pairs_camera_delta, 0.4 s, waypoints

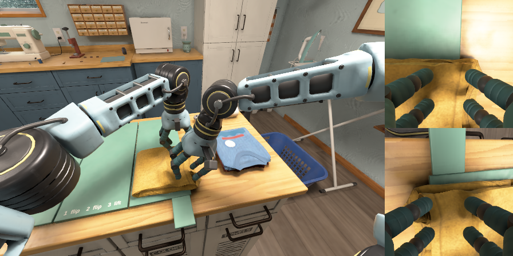R -16 115 417, -34 79 51, -92 -17 -35, 31, tips 18 -24 131, 19 23 131, -19 24 131, -19 -24 131. L -50 53 513, 0 80 60, 98 -12 17, 32, tips 18 24 131, 19 -24 131, -19 -24 131, -19 24 131. Base. Camera 1253, 0 -80 -60

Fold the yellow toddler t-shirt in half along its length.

R: position x=-10 y=+1 z=-2 rotation rx=-0.1 ry=-0.4 rz=-0.3 grip=-1 thumb thumb_x=+0 thumb_y=+0 thumb_z=+0 index index_x=+0 index_y=+0 index_z=+0 middle middle_x=+0 middle_y=+0 middle_z=+0 ring ring_x=+0 ring_y=+0 ring_z=+0 | L: position x=-10 y=+2 z=-2 grip=+1 thumb thumb_x=+0 thumb_y=+0 thumb_z=+0 index index_x=+0 index_y=+0 index_z=+0 middle middle_x=+0 middle_y=+0 middle_z=+0 ring ring_x=+0 ring_y=+0 ring_z=+0 | base forward=-1 left=-8 turn_left=-0.2
